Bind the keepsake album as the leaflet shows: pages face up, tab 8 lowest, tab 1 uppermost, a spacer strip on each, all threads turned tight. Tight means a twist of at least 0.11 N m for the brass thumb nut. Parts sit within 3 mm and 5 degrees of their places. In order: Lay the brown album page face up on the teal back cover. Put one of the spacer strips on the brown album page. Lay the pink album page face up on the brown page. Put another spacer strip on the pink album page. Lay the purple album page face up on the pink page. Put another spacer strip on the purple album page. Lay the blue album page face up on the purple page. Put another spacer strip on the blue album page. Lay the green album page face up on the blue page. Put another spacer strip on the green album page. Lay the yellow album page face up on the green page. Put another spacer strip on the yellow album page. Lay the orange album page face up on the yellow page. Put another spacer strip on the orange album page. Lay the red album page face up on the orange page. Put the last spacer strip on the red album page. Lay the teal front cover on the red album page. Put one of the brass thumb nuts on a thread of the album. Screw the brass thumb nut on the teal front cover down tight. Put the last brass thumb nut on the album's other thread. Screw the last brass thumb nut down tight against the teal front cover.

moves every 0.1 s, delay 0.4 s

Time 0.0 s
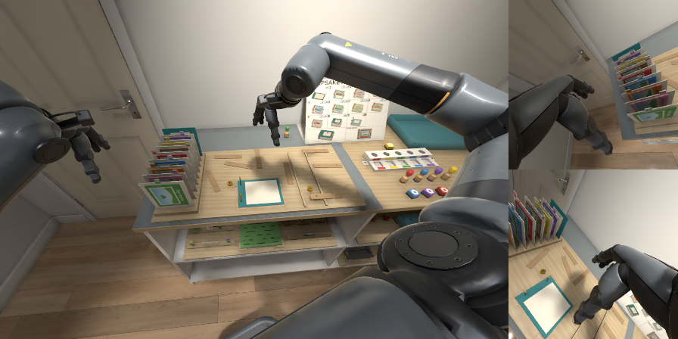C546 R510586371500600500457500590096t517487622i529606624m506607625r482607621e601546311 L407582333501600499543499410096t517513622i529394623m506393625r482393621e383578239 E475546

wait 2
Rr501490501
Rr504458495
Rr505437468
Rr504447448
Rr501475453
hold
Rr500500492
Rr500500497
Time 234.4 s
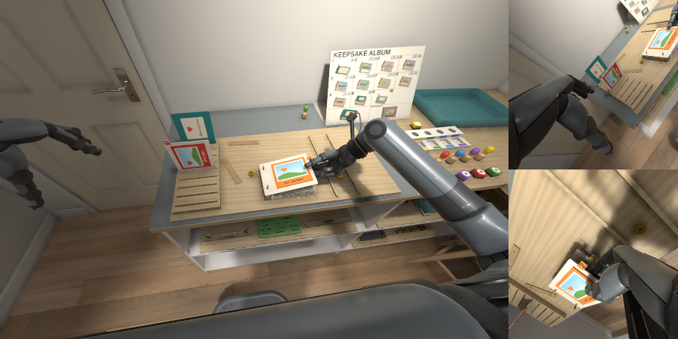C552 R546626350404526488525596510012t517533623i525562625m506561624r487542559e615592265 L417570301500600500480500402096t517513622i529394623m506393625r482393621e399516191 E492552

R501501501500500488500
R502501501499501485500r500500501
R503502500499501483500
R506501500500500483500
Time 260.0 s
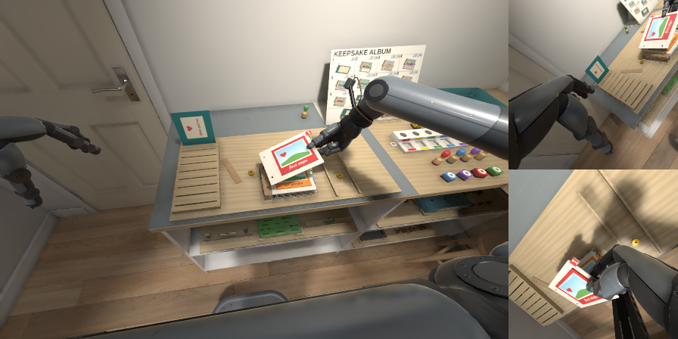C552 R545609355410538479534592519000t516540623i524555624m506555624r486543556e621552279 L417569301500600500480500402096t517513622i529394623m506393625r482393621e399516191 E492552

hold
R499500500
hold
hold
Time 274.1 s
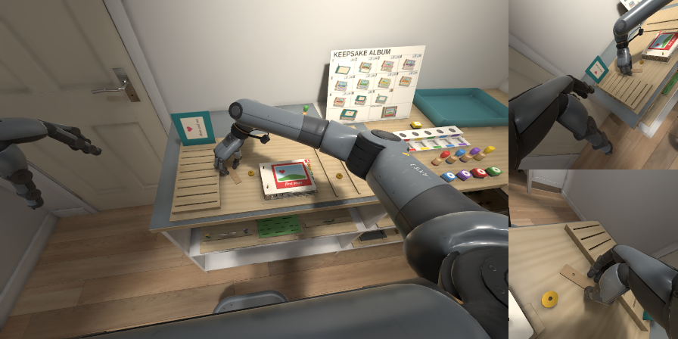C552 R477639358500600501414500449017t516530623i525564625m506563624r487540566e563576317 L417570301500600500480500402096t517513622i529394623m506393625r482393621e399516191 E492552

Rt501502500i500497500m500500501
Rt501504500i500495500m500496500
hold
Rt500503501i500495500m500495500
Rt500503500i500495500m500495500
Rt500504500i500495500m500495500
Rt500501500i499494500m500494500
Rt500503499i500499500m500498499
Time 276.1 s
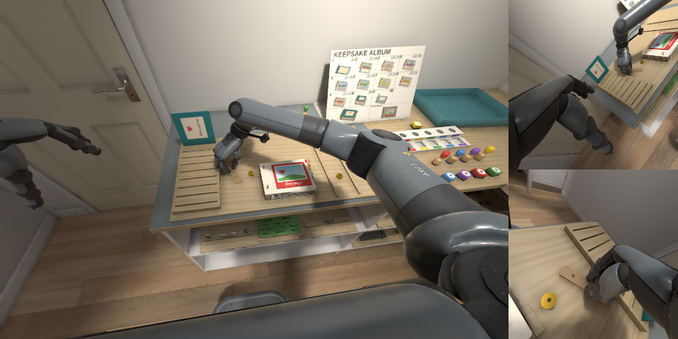C552 R477638358500600500414501449006t516534624i524555624m506558625r487540560e564576317 L417570301500600500480500402096t517513622i529394623m506393625r482393621e399516191 E492552

R500499500
hold
Rr500501499
R501499499
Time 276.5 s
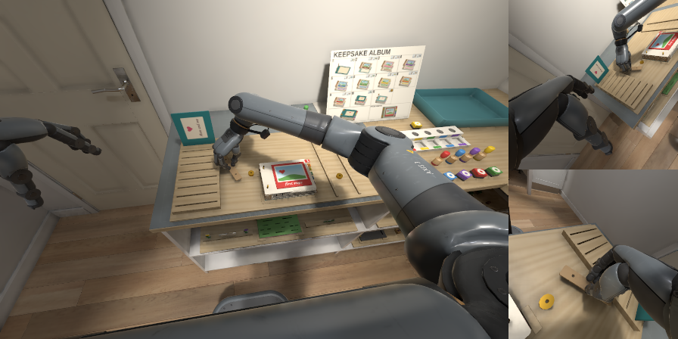C552 R477634358500600501414501449006t516534624i524555624m506558625r487541558e564575318 L417570301500600500480500402096t517513622i529394623m506393625r482393621e399516191 E492552

R505494498500501500500
R512487496500503500500
R522478494500506500500
R530472491499509500500
R538474488499511500500e548486486
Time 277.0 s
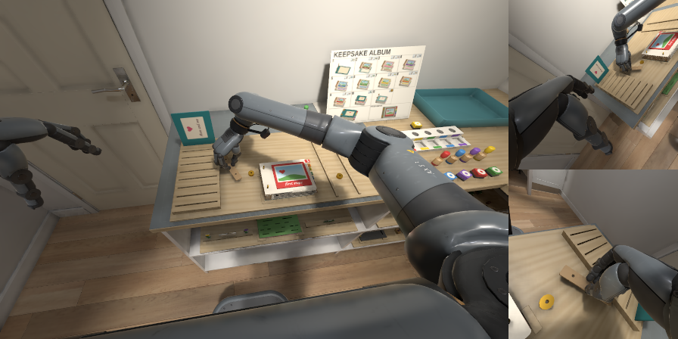C552 R478633358500600501414501450006t516534624i524555624m506558625r486543557e566574318 L417570301500600500480500402096t517513622i529394623m506393625r482393621e399516191 E492552

R543483486500513500500e552486480
R547494485500514500500e551490474
R549502484499513500500e548491469
R546505485499511500500
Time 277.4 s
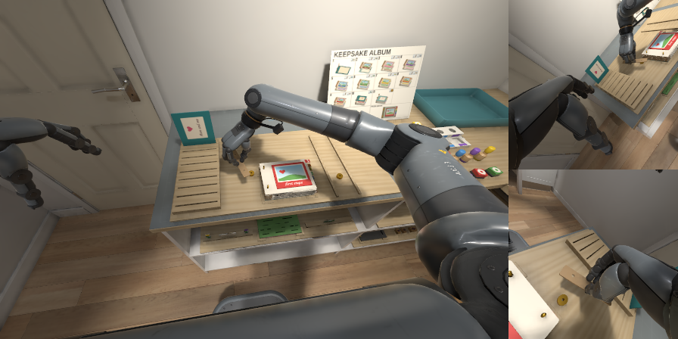C552 R488624355500600500409500459006t516534624i524555624m506558625r486543557e577571316 L417570301500600500480500402096t517513622i529394623m506393625r482393621e399516191 E492552

R540506487499509500500
R529505491499506500500
R519503495499503500500
R509502498
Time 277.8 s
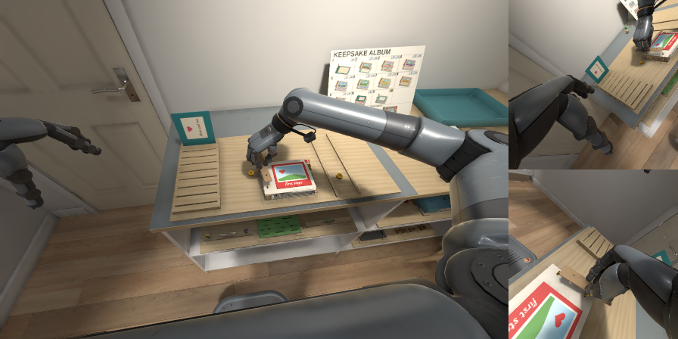C552 R511622348500600501402500479006t516534624i524555624m506558625r486543556e603565301 L417570301500600500480500402096t517513622i529394623m506393625r482393621e399516191 E492552

hold
hold
hold
hold
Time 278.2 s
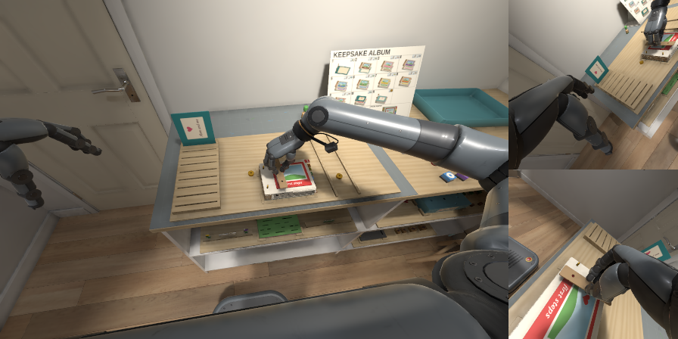C552 R520624346500600500401500485006t516534624i524555624m506558625r486543556e610563295 L417570301500600500480500402096t517513622i529394623m506393625r482393621e399516191 E492552

R496500499500501500500
R492500498
R486501498501501501500
R482501497501501502500
R482501497501501502500
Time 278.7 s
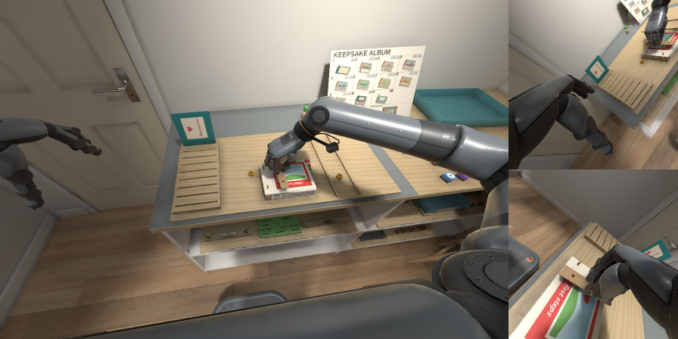C552 R520624346500600500401500485006t516534624i524555624m506558625r486543556e610563295 L417570301500600500480500402096t517513622i529394623m506393625r482393621e399516191 E492552

R485501498
R489501499
R491501499
R495501499
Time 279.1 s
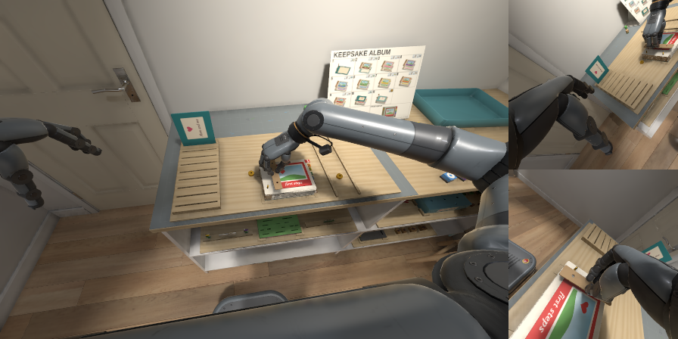C552 R515624345498600500401499487006t516534624i524555624m506558625r486543556e609565296 L417570301500600500480500402096t517513622i529394623m506393625r482393621e399516191 E492552

R498501500
hold
hold
hold
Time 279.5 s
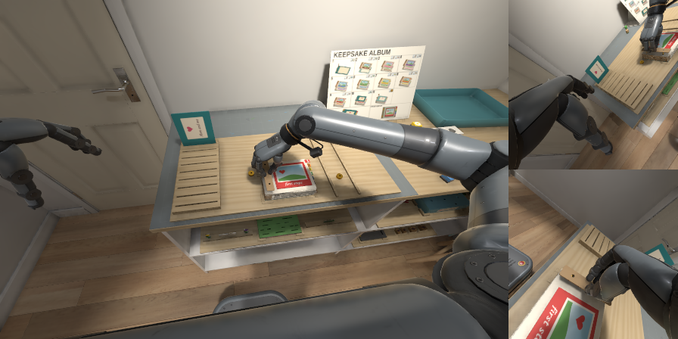C552 R509624344498600501401498487006t516534624i524555624m506558625r486543556e606567298 L417570301500600500480500402096t517513622i529394623m506393625r482393621e399516191 E492552

hold
R500500499
hold
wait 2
R500501500500501500500
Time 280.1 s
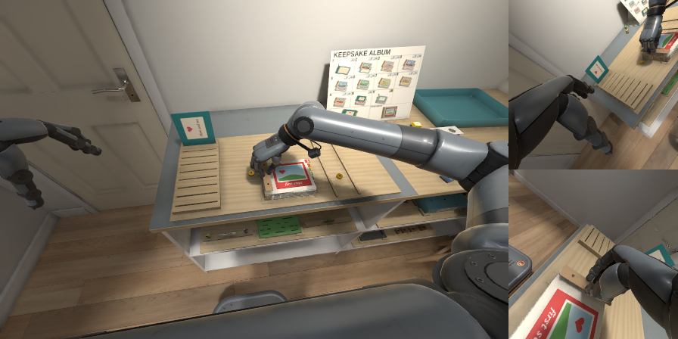C552 R509625344497600501401498487006t516534624i524555624m506558625r486543556e606567299 L417570301500600500480500402096t517513622i529394623m506393625r482393621e399516191 E492552

R500502500
R500504500
R500505500
R500506500
R500506500
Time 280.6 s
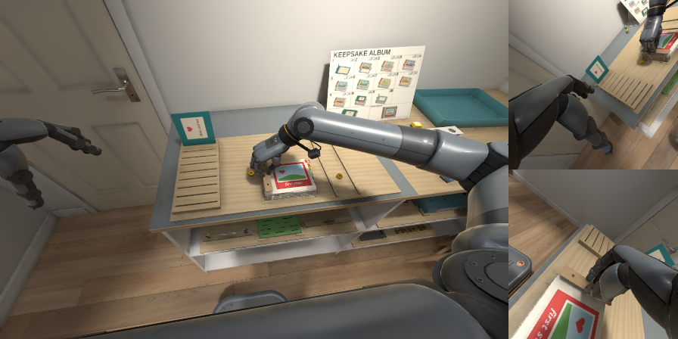C552 R509625344497600501401498488006t516534624i524555624m506558625r486543556e606567298 L417570301500600500480500402096t517513622i529394623m506393625r482393621e399516191 E492552

R500505500
R500503499
R500502499
Re500497501
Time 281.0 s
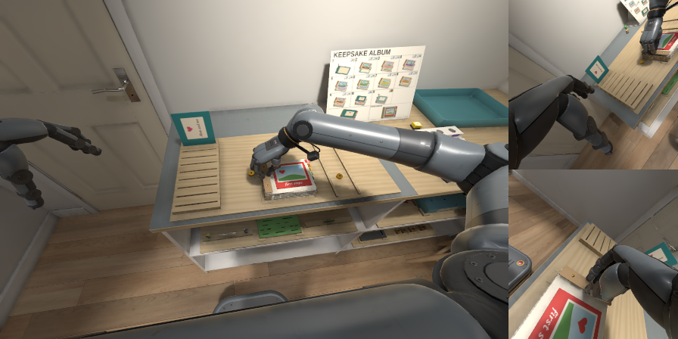C552 R509627344498600501401498488006t516534624i524555624m506558625r486543556e606568298 L417570301500600500480500402096t517513622i529394623m506393625r482393621e399516191 E492552

hold
hold
R500500500
hold
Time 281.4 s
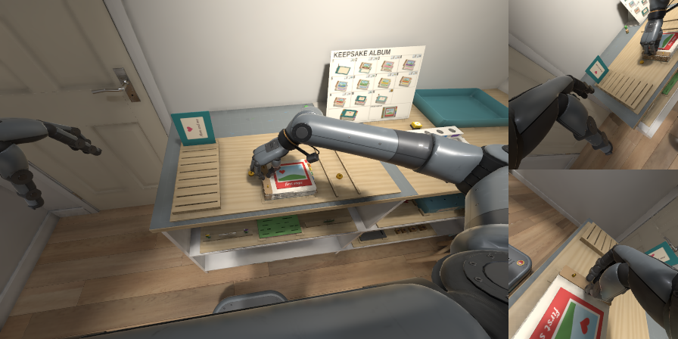C552 R508629344497600501401498488006t516534624i524555624m506558625r486543556e606568298 L417570301500600500480500402096t517513622i529394623m506393625r482393621e399516191 E492552

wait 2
Rt501510497i500497499m500494497r500500501
Rt501506498i500501500m500498498r500499504
Rt501500499i500505500m500502499r500498508
Rt500498500i501506500m500503499r500500507
Ri501506500r500500506
Rm500502500r500499503
R500498500t500499500
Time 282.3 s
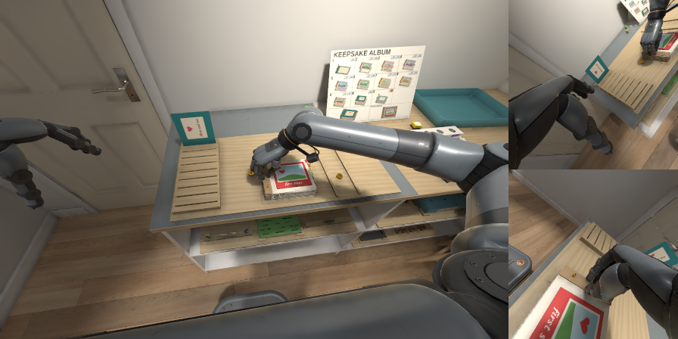C552 R508629344497600501401498488006t516534624i524555624m506559625r487542558e606568299 L417570301500600500480500402096t517513622i529394623m506393625r482393621e399516191 E492552

R500496500r500499501
R499489501500501500500
R498479502500503500500
R494471507500509500500
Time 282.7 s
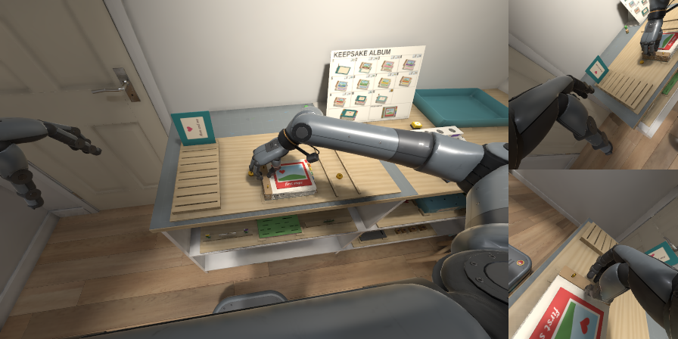C552 R508629344497600501401498488013t516532624i525562624m506561624r487541566e606568299 L417570301500600500480500402096t517513622i529394623m506393625r482393621e399516191 E492552

R488467512500517499500
R483466516500524499500
R479467519500529500500 L500500500
R478468521500532500500
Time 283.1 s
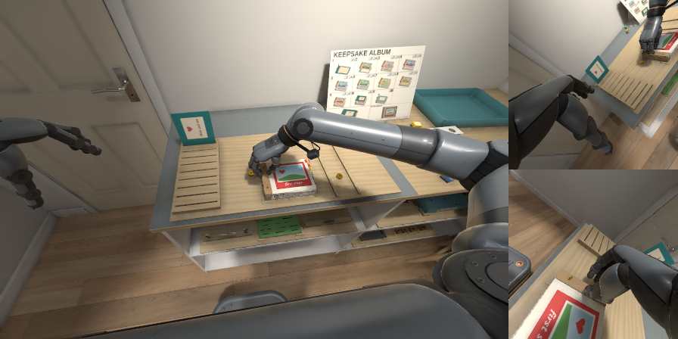C552 R508624344497600501401498490013t516532623i525562624m506562624r487540567e606566299 L417570301500600500480500402096t517513622i529394623m506393625r482393621e399516191 E492552

R478468522499533499500
R477468523500533499500
R475470523500532499500
R471476524500529500500e463494524
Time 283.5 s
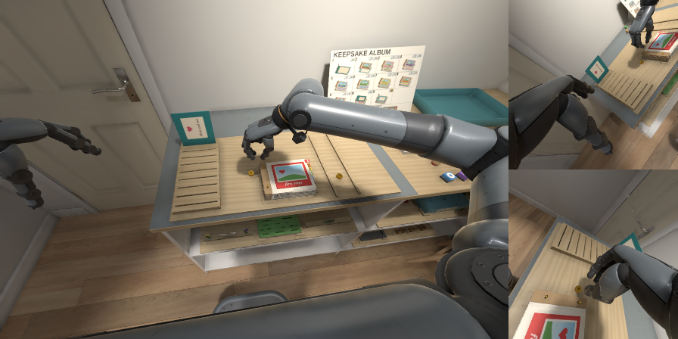C552 R501609351499600501403498523014t516532623i525562624m506562624r487540567e604561302 L417570301500600500480500402096t517513622i529394623m506393625r482393621e399516191 E492552

R467483527501526500500e457494524
R462490529501523499500e450495523
R458495531501520499500e444497520
R455498532501518500500e440495516
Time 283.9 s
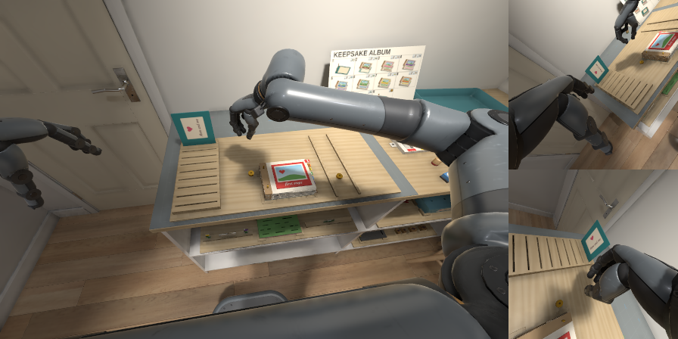C552 R491595360500600500425500566014t517532623i525562624m506562624r487540567e594559310 L417570301500600500480500402096t517513622i529394623m506393625r482393621e399516191 E492552

R455499532501518500500
R457500531501518500500
R458499529501517500500
R465500524501514500500
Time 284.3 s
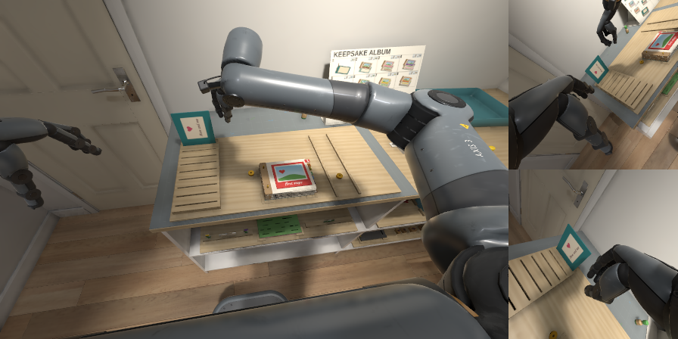C552 R475590372500600499452501588014t516532623i525562624m506562624r487540567e573556320 L417570301500600500480500402096t517513622i529394623m506393625r482393621e399516191 E492552

R476500517501510500500
R487500510501506500500
hold
R500501501501500500500
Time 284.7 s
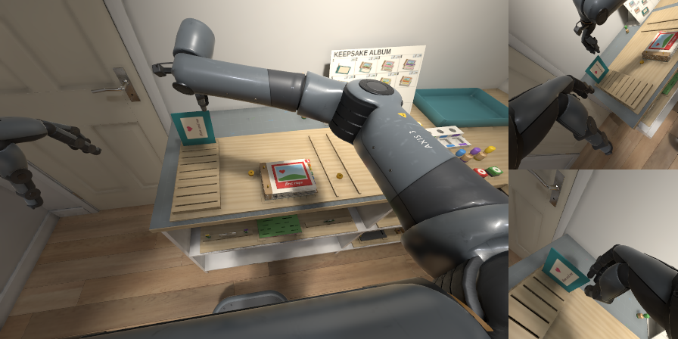C552 R456589385500600499476501597014t516532623i525562624m506562624r487540567e545553322 L417570301500600500480500402096t517513622i529394623m506393625r482393621e399516191 E492552

hold
hold
hold
hold
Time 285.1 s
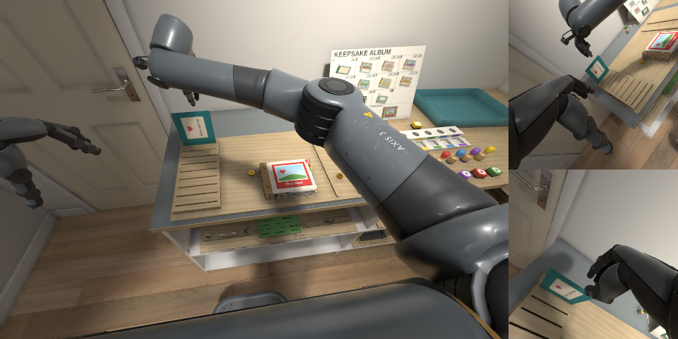C552 R449589390500600500486500599014t516532623i525562624m506562624r487540567e531552319 L417570301500600500480500402096t517513622i529394623m506393625r482393621e399516191 E492552

hold
hold
R498501499
R494503499
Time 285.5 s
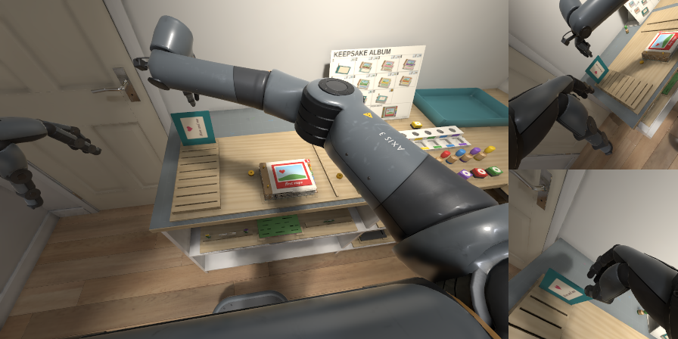C552 R449590390500600500486500599014t516532623i525562624m506562624r487540567e531552319 L417570301500600500480500402096t517513622i529394623m506393625r482393621e399516191 E492552

R490506498
R488509497
R491512498
R494514499
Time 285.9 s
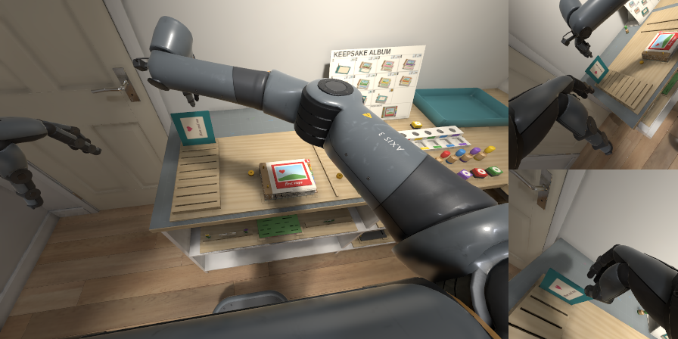C552 R448590390500600500486500599014t516532623i525562624m506562624r487540567e531552319 L417570301500600500480500402096t517513622i529394623m506393625r482393621e399516191 E492552

R497514499500499501500
R500513499
R501512500
R500511500
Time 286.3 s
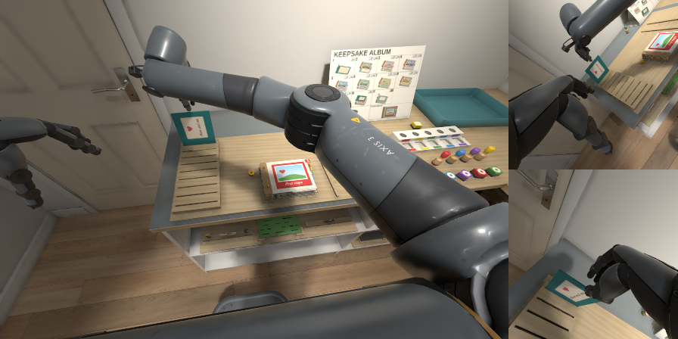C552 R444594389500600500486500599014t516532623i525562624m506562624r487540567e527553317 L417570301500600500480500402096t517513622i529394623m506393625r482393621e399516191 E492552

R500510499
R500508499
R501506500
R501504500
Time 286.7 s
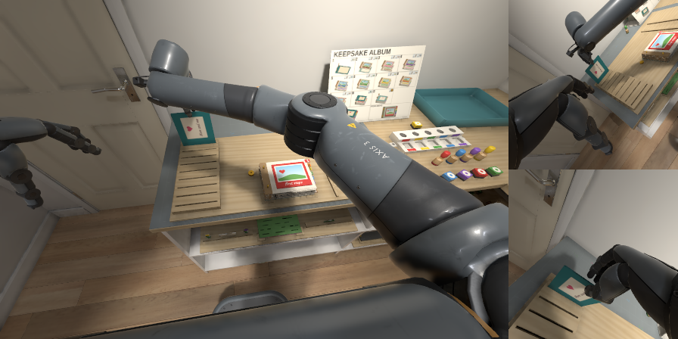C552 R444600389499600500485500599014t516532623i525562624m506562624r487540567e526557317 L417570301500600500480500402096t517513622i529394623m506393625r482393621e399516191 E492552

hold
hold
hold
Rt500505500i500497500m500495500
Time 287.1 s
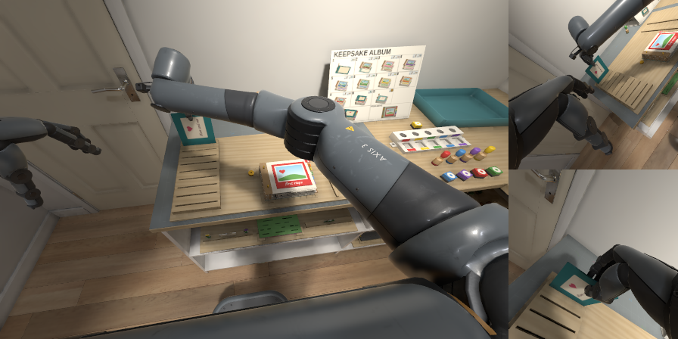C552 R444603389499600500485500599014t516532623i525562624m506562624r487540567e527558317 L417570301500600500480500402096t517513622i529394623m506393625r482393621e399516191 E492552

hold
Ri500497500m500495500
Rt500504500i500497500m500495500
Rt500504500i500497500m500495500
Rt500504500i500496500m500495500
Rt500499500m500500499
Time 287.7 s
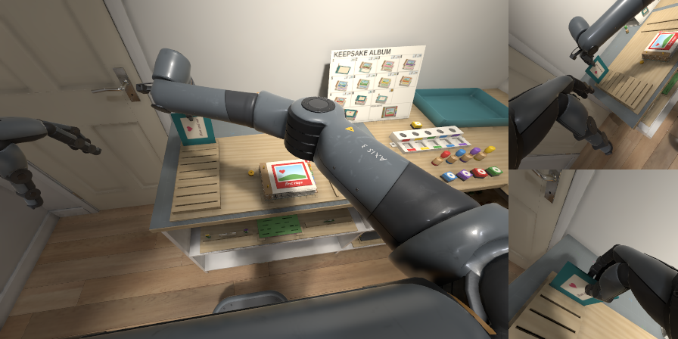C552 R444603389499600500485500599008t517535624i525560624m506559625r487540567e527558317 L417570301500600500480500402096t517513622i529394623m506393625r482393621e399516191 E492552

R500500500i500496500
Ri500496500
Rt501502499i500499500
Rt502513496i500497498m500495498r500500499
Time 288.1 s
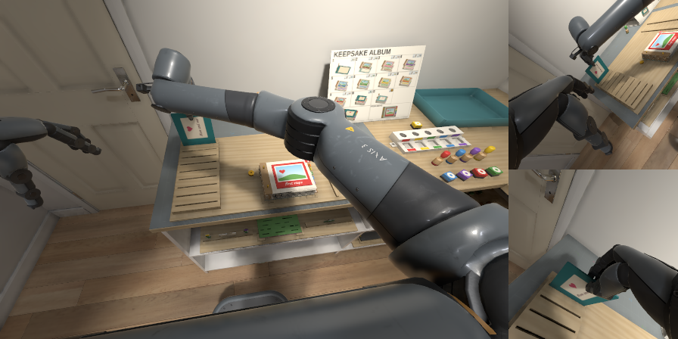C552 R444603389499600500485500599001t516538624i524557624m506554625r487540567e527558317 L417570301500600500480500402096t517513622i529394623m506393625r482393621e399516191 E492552

Rt503524491i499493496m500490496r500500497
Rt504529487i499488494m500487493
Rt503526488r500500497
Rm500487493r500500497
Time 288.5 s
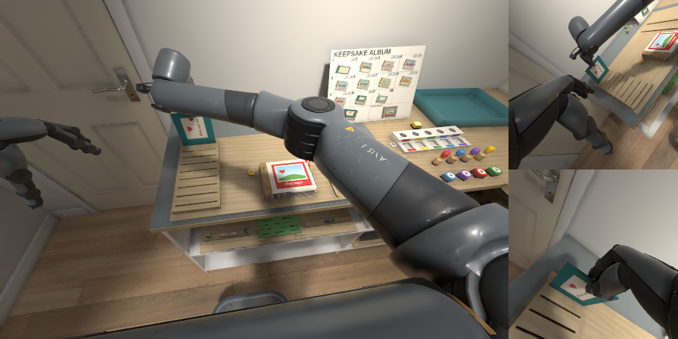C552 R444603389499600500485500599002t516536624i524554625m506555624r487540567e527558317 L417570301500600500480500402096t517513622i529394623m506393625r482393621e399516191 E492552

Rr500500497
R500497500r500500497
R500493500e500492501
R500488500r500501497e500491501
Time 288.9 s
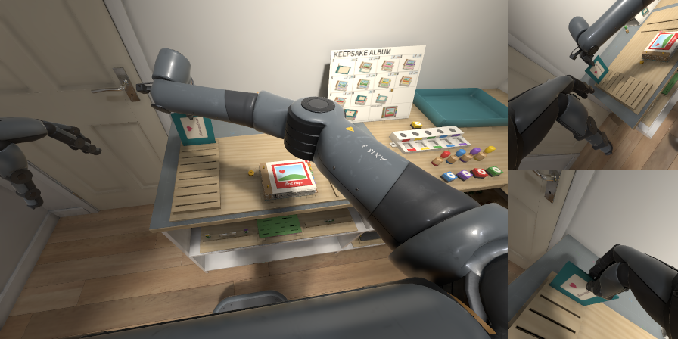C552 R444603389499600500485500599000t516540623i524554624m506554624r487540563e527558317 L417570301500600500480500402096t517513622i529394623m506393625r482393621e399516191 E492552

R501482500
R500481499
R500484499r500501498
R500491500
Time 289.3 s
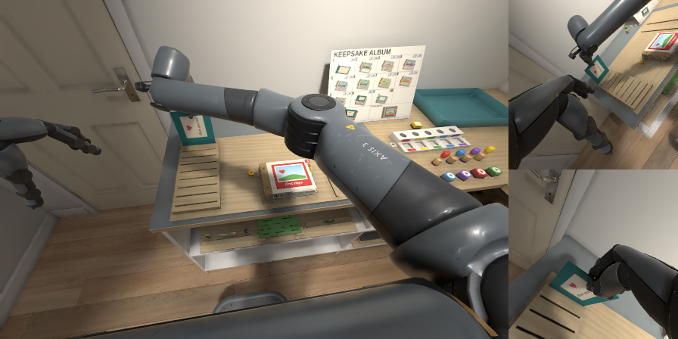C552 R444602389500600500485500599000t516540623i524554624m506554624r487540560e527557317 L417570301500600500480500402096t517513622i529394623m506393625r482393621e399516191 E492552

R500496500
hold
hold
hold
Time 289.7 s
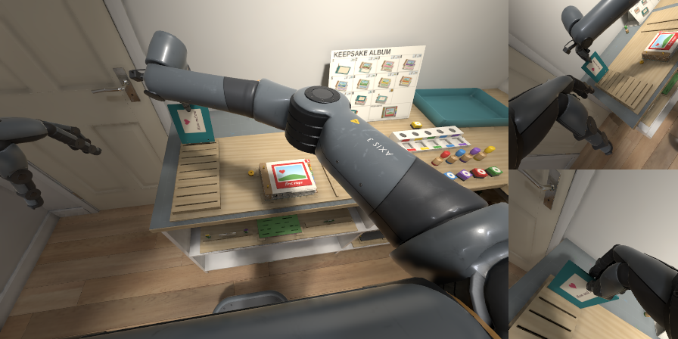C552 R444595389499600500485500599000t516540623i524554624m506554624r487542557e527554317 L417570301500600500480500402096t517513622i529394623m506393625r482393621e399516191 E492552

R508498501
R518497503
R532494505
R544493506e545499511
R551492508
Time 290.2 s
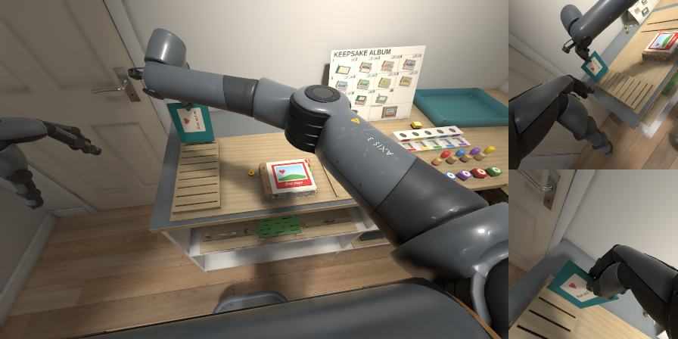C552 R444594389499600500485500599000t516541623i524554624m506554624r487542557e527554317 L417570301500600500480500402096t517513622i529394623m506393625r482393621e399516191 E492552

R553491508
R550490506498502501500
R545491504496504502500
R538491502493507504500
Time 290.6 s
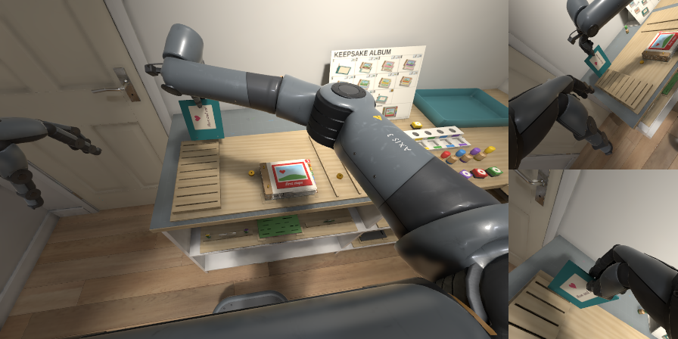C552 R456592391499600500485499599000t516541623i524554624m506554624r487542557e541554321 L417570301500600500480500402096t517513622i529394623m506393625r482393621e399516191 E492552

R532491500491510506500e522494498
R528492498490512507500e518495498
R527493496489513507500t504524489i499487494m500487492r500501500
R526496495488513508500
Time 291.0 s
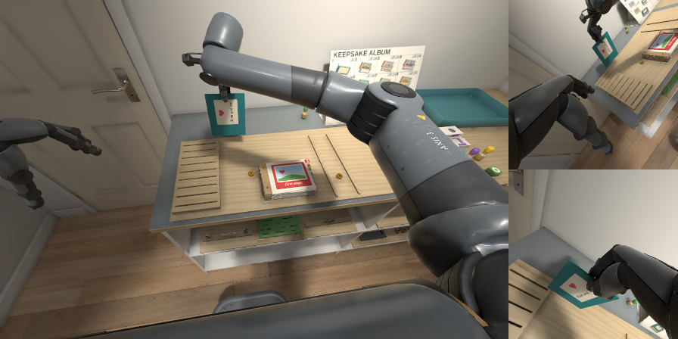C552 R477588394497600498488501599000t516541623i524554624m506554624r487542557e559555322 L417570301500600500480500402096t517513622i529394623m506393625r482393621e399516191 E492552

R527500494488513508500
R528502494489513508500
R528504493489513508500
R528505491489513508500
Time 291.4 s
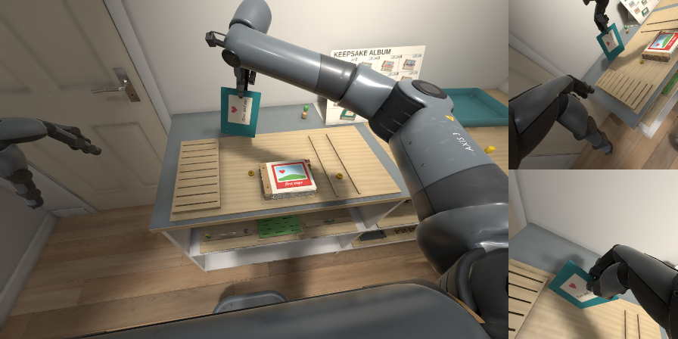C552 R490585393486598485504515599000t516541623i524554624m506554624r486542556e568554321 L417570301500600500480500402096t517513622i529394623m506393625r482393621e399516191 E492552

R528506490488513508500
R528508489488513509500
R527510488489512508500
R528511486489512508500e526507485
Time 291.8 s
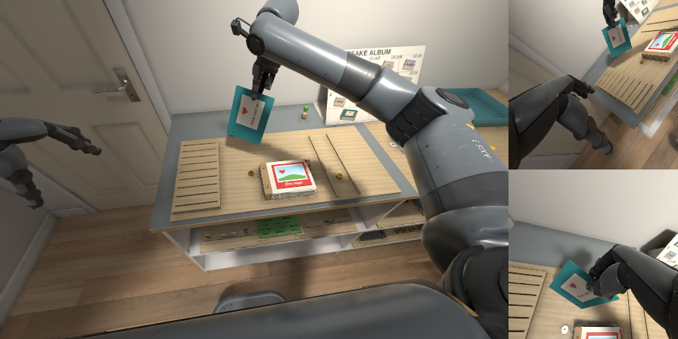C552 R501586390470592474520533592000t517540623i524554624m506553623r486543556e577556318 L417570301500600500480500402096t517513622i529394623m506393625r482393621e399516191 E492552

R528511485488513508500e526504484
R528513484488513508500
R527514483489513508500
R526515482489513508500
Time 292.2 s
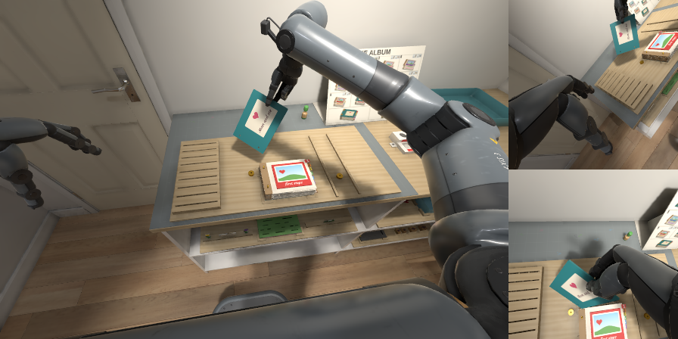C552 R513589385453581466531551580000t517540623i524554624m506553623r486543556e587560314 L417570301500600500480500402096t517513622i529394623m506393625r482393621e399516191 E492552

R526516480488513509500
R525517479488513509500
R525517478489513508500
R524518476489512508500
